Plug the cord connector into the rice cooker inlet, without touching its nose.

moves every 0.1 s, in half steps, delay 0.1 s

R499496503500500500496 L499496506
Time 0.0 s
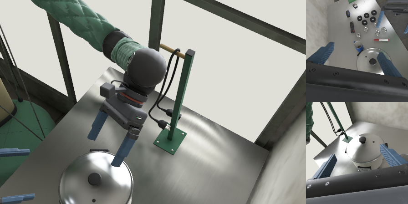C557 R434713331587541527527506404110e291772329 L481682334457561434446541574110e481730463

R509500513494502502500 L492490503
R524506532482506502489 L483482499501500497500
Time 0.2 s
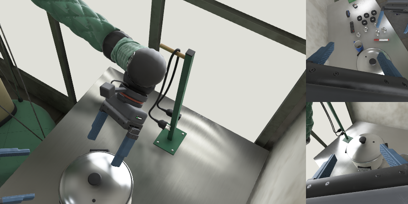C557 R434713331587541527527506404110e291772329 L481682334457561434446541574110e481730463

R545514557467510505500 L469472497499500496500
R562522579454512507492e572498503 L461460495498498494500
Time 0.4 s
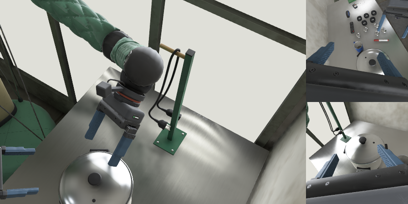C557 R438715335587544522525499403099e293771329 L479680333457562434447541574110e481730462

R572526594448512508500e590500510 L457450493500498493500
R571526599447510507491 L461446495500498493500
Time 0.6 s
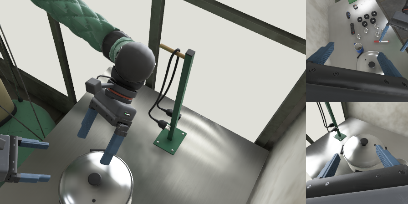C557 R447718346586550506520477405091e304771329 L474675332460563434447543573110e481726459

R569526601447508507500 L463440495500500493500
R566528600446506505495 L470440498500500493500
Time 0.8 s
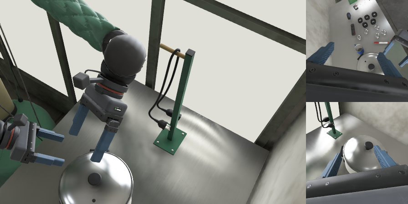C557 R452721354586551497518464408082e309771330 L471671331461564434448544573110e481724458

R560526590452502503500 L477434498500500493500
R550522575461500502497 L481434501500498493500
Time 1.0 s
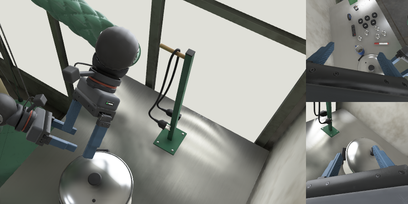C557 R461725366585551484517445419077e322770333 L467663331463565434449546573110e481718454

R537514555472500502500e544464483 L487436502500498493500
R524508539484500501500e524414431 L491440504500500493500
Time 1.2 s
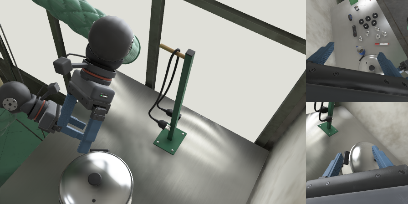C557 R465727372584549478518436425074e327768333 L466657331465566434450547573110e482713452

R514504524488500501500e512370396 L495442503500500493500
R509504518491500501500e514356397 L498446504
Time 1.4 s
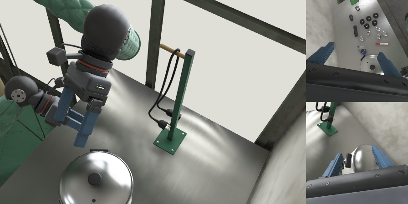C557 R467727374584548476518434427074e328762328 L466652331467567434451548573110e482710451

R508504516493498500500e517352414 L503446505499498496500
R509504518493498500494e525350428 L506446508499498496500
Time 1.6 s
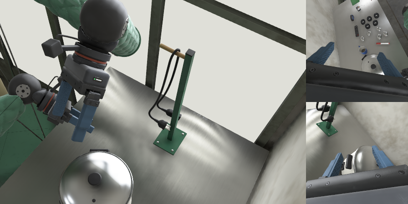C557 R468728376584547474517430430074e331741314 L466646331468568434452549573110e483704450

R512502521494498502500e533346442 L506446508499498496500
R511504519492500503500e542348458 L507450510499500496500
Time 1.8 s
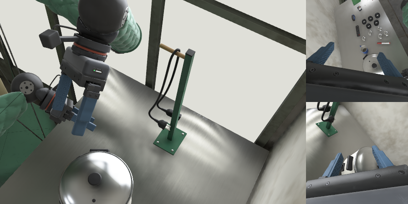C557 R469729378585546473517429432074e333733310 L467642331470568433452549572110e483701449

R511502519492500503500e544348468 L508448509499500496500
R511504519491498501494e544352480 L511452509499500496500
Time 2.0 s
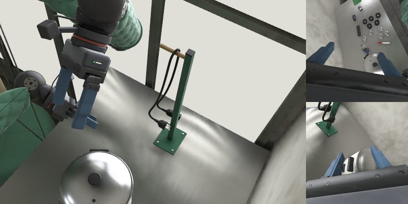C557 R470730379584546471517427434068e337717305 L468637332471569433453550572110e484697448

R513504523491498501500e554350495 L510458508
R512506521491500501500e562348510 L510464508501500497500
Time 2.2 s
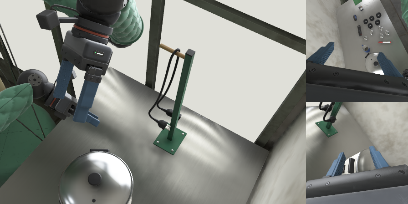C557 R472730381585544471518425437062e342701303 L469633332472569433453551572110e484693448

R514506522492500503500 L509466506501498497500
R513506520491500501500e563382533 L507466507
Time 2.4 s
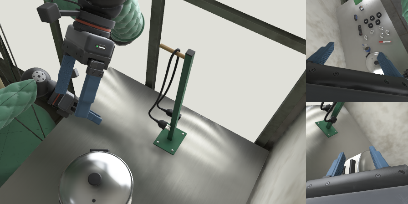C557 R473731383585543469517422439062e348685304 L470629333472569434454551573110e484690448

R513508523489500502500e567380540 L506468506498500497500
R518500524487500502493e571388549 L510462508499500496500
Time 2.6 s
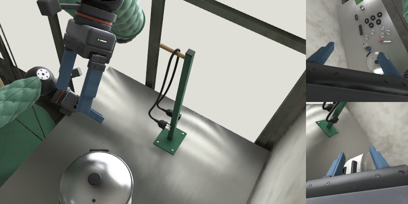C557 R475732385585542467517420443062e357668309 L471625333473569433454552572110e484685447

R528518542482502502500e591422569 L518452512
R544524555474502501500e616432596 L523436513499498496500
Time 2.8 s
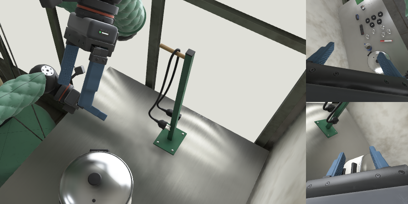C557 R478734389584540465518417447055e366659315 L473621334474570434454552572110e485681447

R557528568467504500500e627468608 L530428516498498494500
R568536577461506502500e632506619 L533422517500500493500
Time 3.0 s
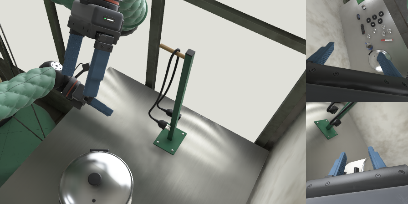C557 R482736393584537461517413455055e372655321 L475616335476570433455553572110e485679447

R573540581459510503500e630528630 L533426514501500494500
R580544581459514503500e625540645 L525440509
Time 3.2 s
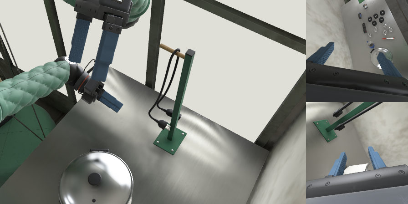C557 R492742403582530452517406471055e393655340 L480606337477571434456554572110e484667448

R579542575460516505500e606554638 L514460507499498496500
R580542570463518505500e593562637 L504476502
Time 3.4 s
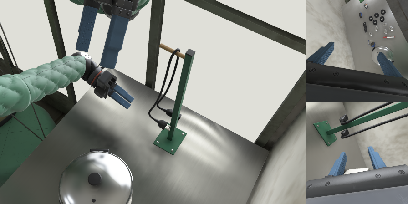C557 R501746411579523443517403484055e404659355 L483602338478571433457554572110e484664448

R568534556468518507500e572554623 L497490499
R553528544476514507500 L493498497500500500500
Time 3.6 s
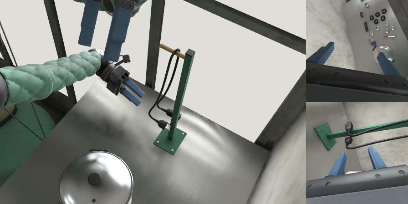C557 R509751417575518436518402494055e412664369 L483601338479571433457554572110e484663448

R535518527484510506500
R513506513492506503500
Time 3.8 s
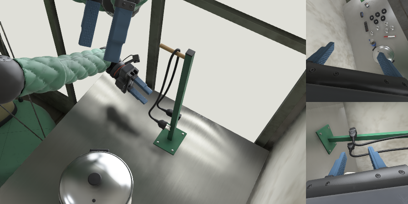C557 R513753421572515432520402500055e415667376 L484601338479571433457554572110e484663447

R499500503
hold
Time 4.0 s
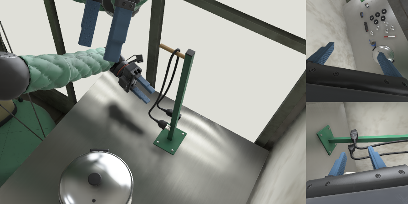C557 R514753421571514431521402501055e416668377 L483601338479571433457554572110e484662447

hold
hold
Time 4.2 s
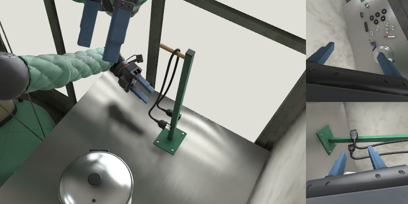C557 R513753421571514431521402501055e416668378 L483601337479571433457554572110e484663447

hold
L493496500
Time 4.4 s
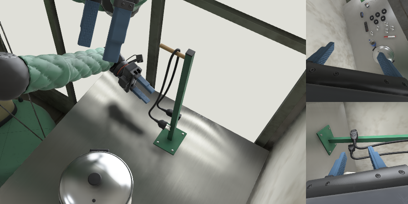C557 R514753421571514431521402501055e416668378 L483601338479571433457554572110e484663448

R494494499 L490494499
hold
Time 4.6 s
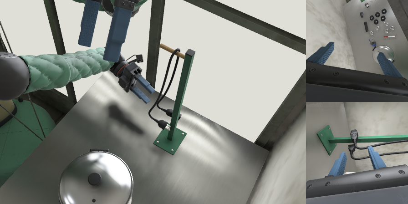C557 R514753421571515431521402501055e416668378 L483601338479571433457554572110e484663447

hold
R497498499
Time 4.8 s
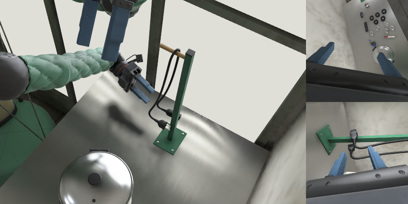C557 R513753421571515431521402501055e416667377 L483601338479571433457554572110e484662447

hold
R505502497500498500500
